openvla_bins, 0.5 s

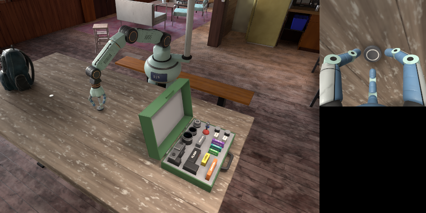R -424 -13 1471, -1 80 60, 100 2 -1, 63, tips 0 -39 147, 34 20 147, -34 19 147. Base. Camera 921, 1 -80 -60

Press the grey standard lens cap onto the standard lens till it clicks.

128 141 138 128 128 128 113 128 128 128 128 128 128 128 128 128 128 128 128
